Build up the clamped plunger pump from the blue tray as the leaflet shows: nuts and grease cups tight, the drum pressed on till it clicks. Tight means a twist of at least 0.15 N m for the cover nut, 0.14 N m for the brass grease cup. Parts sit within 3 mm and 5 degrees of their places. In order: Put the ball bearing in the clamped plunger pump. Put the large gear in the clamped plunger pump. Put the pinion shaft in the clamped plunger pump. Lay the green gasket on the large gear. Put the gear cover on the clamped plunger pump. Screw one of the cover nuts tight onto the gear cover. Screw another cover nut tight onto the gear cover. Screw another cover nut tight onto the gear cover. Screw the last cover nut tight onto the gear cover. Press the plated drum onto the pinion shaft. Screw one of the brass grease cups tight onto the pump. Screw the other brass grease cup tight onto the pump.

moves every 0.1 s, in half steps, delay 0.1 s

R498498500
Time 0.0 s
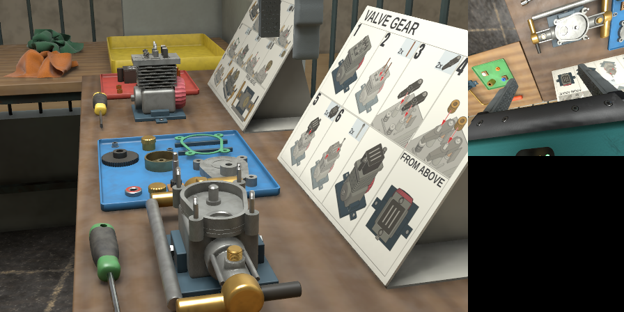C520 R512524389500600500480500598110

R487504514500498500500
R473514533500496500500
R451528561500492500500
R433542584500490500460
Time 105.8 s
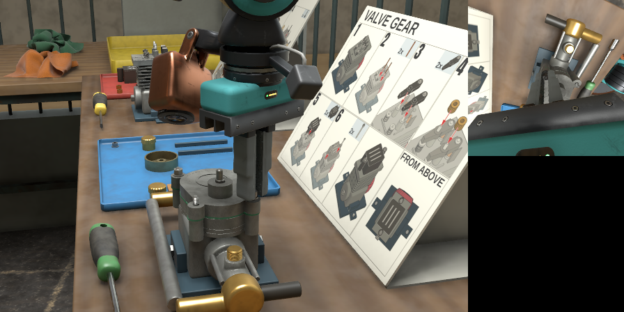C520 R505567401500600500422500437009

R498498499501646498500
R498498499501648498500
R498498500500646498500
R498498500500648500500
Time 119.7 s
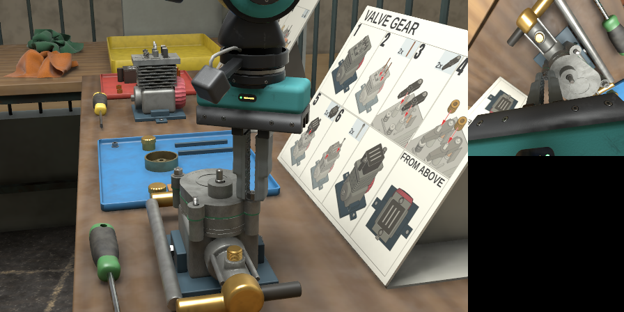C520 R505568401500600500408500538010

R498498501499646498500
R498498501499646498500
R500498500498646499500
R500498500500646500500
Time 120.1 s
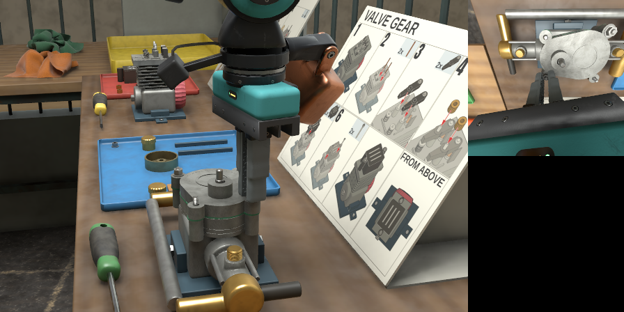C520 R505568401500600500466500594010

R498498500500646500500
R498498500500646498500
R498498500498646498500
R498498501497646499500
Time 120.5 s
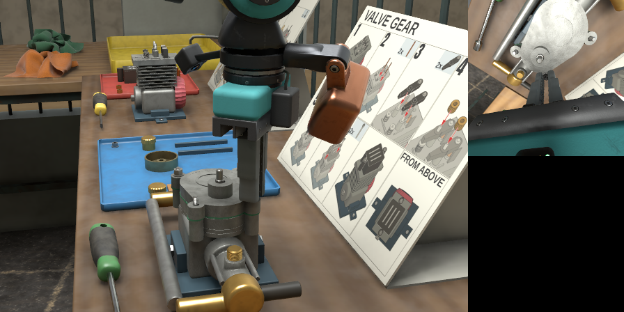C520 R505568401500600500546500589010

R500498500500646500500
R500498500500640500500
R498498499500624500500
R498498499500604500500
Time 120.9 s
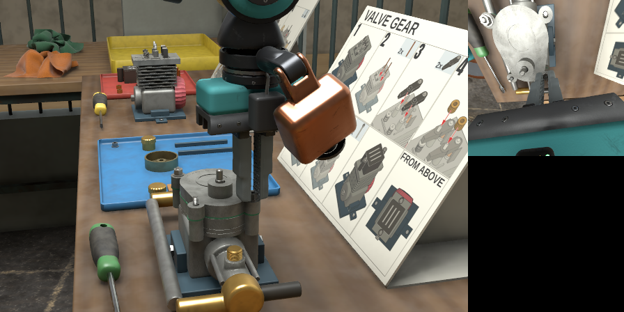C520 R505568401500600500596500528010

R498498500500588500500
R498498500500578500500
R498498500500570500500
R498498500500554500500
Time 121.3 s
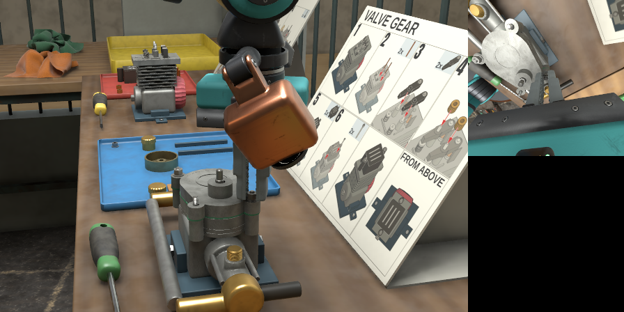C520 R505568401500600500598500478010

R498498501500534500500
hold
hold
hold
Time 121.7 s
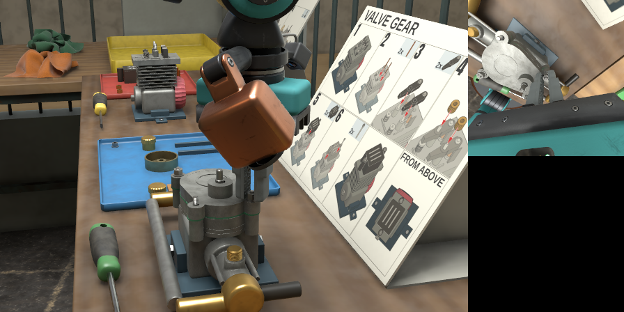C520 R505568401500600500592500460011

hold
R497498499500500500510
R497498499500500500507
hold
hold
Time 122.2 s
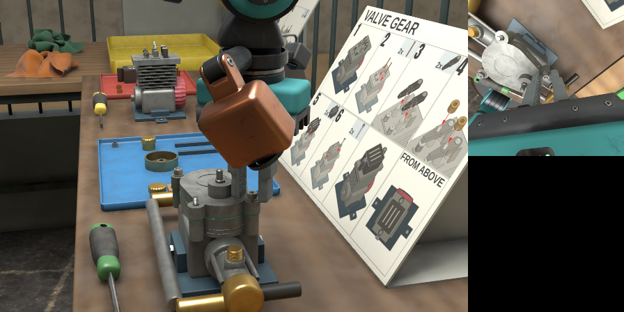C520 R505568401500600500592500460018

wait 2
R497468503500498500500
R494440511500490500500
R479422537500466500500
R463426566500438500504
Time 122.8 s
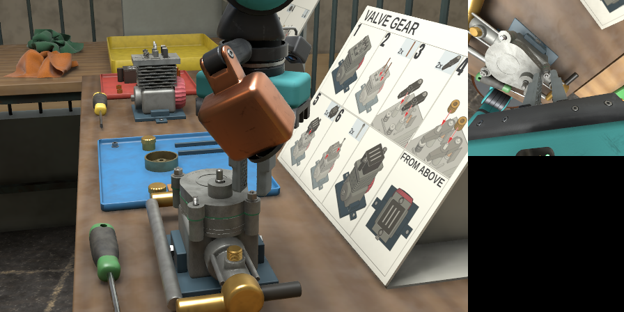C520 R504564402500600500592500461018

R446456595500410500500
R437486612500394500500
R431512620500386500500
R431524623502384500500
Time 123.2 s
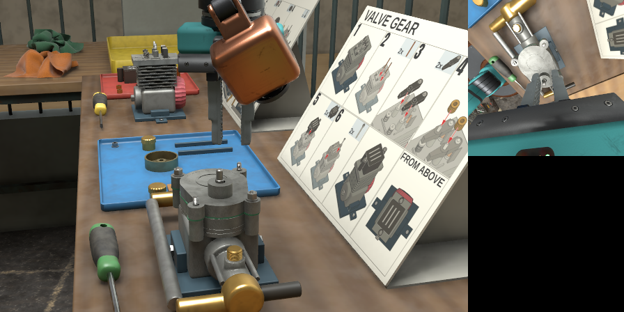C520 R498556415500600499600500502022

R430526623502384500500
R429526623502384501500
R430526624502382501500
R431526624502382501500
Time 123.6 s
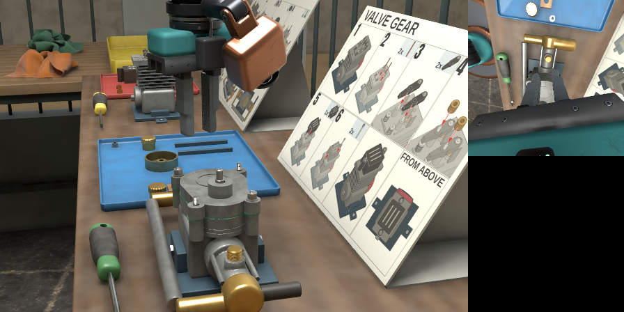C520 R487560435500600499578500562022

R431526624501382501500
R429526625501384502500
R429526625503384501500
R431526625502384501500
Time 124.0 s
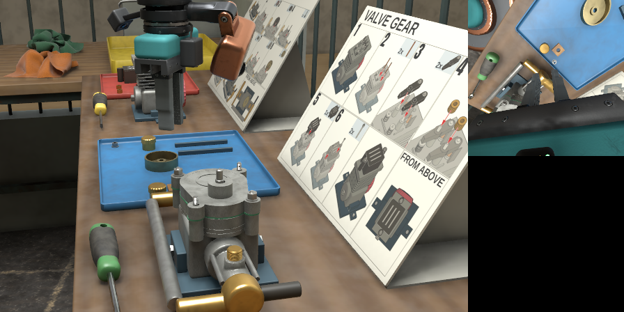C520 R476564455500600499523501597022

R430526623502382502500
R430526624502382502500
R430526624501382502500
R430526624504384502500
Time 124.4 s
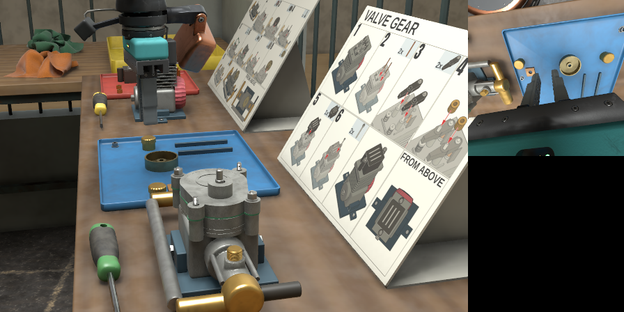C520 R465568475500600499459501591022

R431526625502384501500
R432526622501384501500
R432526622501384502500
R435526616501390502500
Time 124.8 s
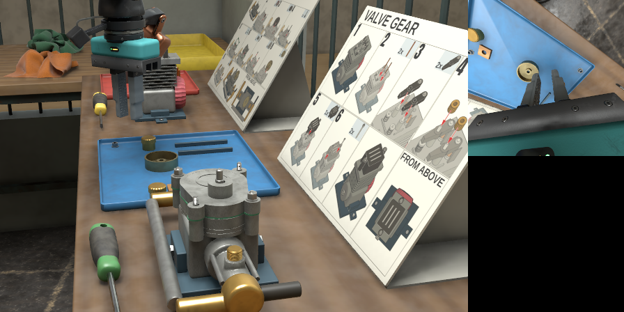C520 R454573495501600499412501547022

R447534594503410501500
R461540568502436502500
R479532535502464502500
R489518513
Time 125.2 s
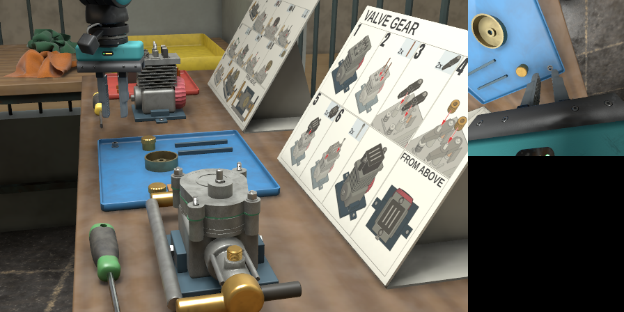C520 R445578512501600499400501494022

hold
R498500500
hold
hold
R498516498
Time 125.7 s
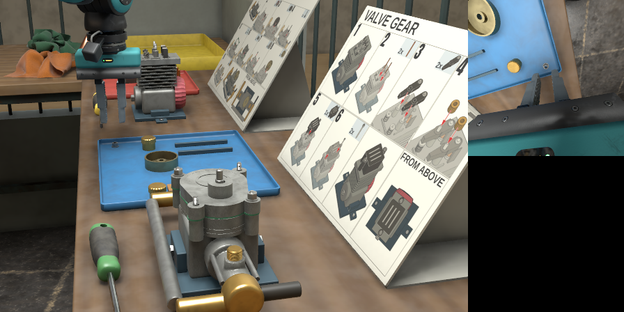C520 R444580514500600500401500487022

R498534498
R498548498
R500550498
R498542498
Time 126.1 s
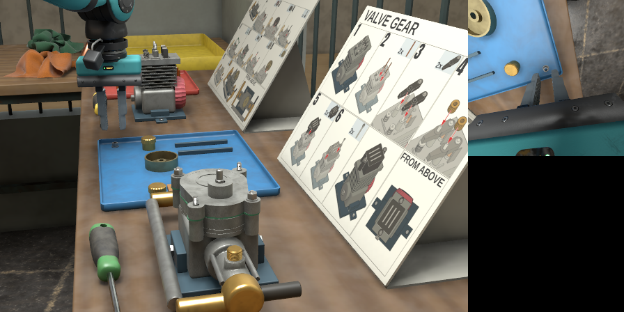C520 R444584514500600500401500487022

R498532498
R498518498
hold
hold
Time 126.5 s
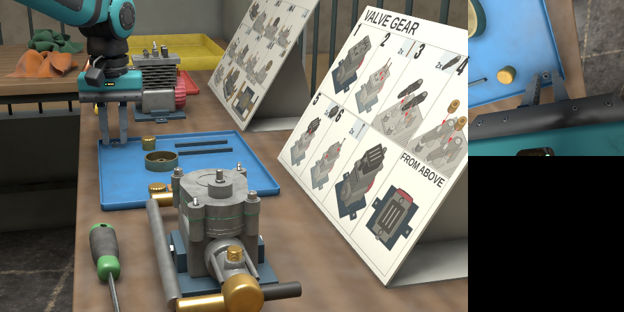C520 R444591514500600500401500487022

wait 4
R498496498
hold
hold
R498498498500502500479
hold
hold
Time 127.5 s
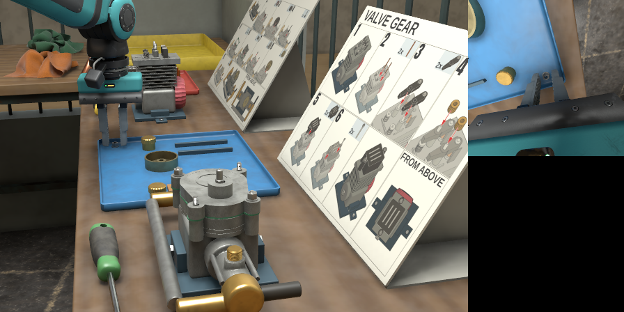C520 R444592514500600500401500488021

hold
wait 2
R503468492500498500500
R508440485500494500500
R523418456500484500500
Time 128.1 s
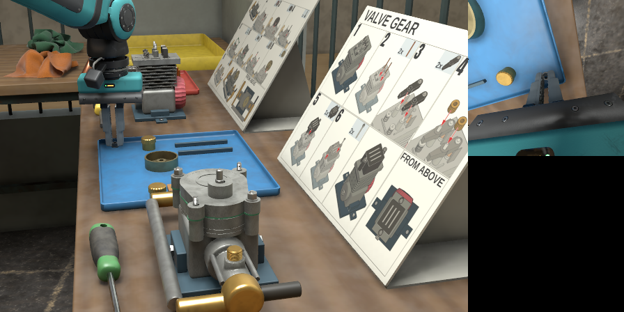C520 R444591514500600500401500488009

R541420429500472500500
R559436402500462500500
R568454389500456500500
R573466382500454500500
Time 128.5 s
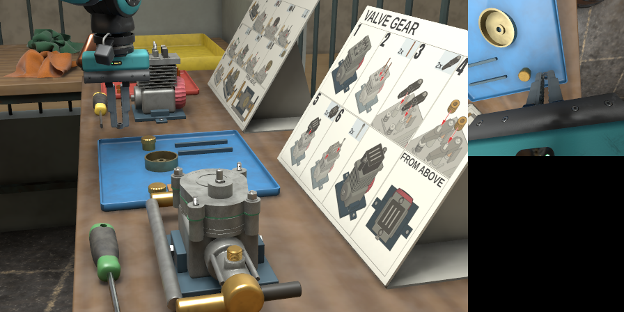C520 R449579505500600500403500476009

R575470379499452497500
R575470377499452497500
R575470376499452497500
R575470377498452499500
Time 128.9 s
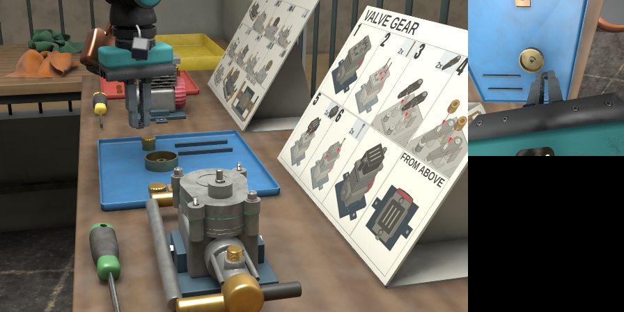C520 R462574486500600501413500451009

R575472377498452499500
R575472376498452499500
R575472376499452499500
R576470378497452497500
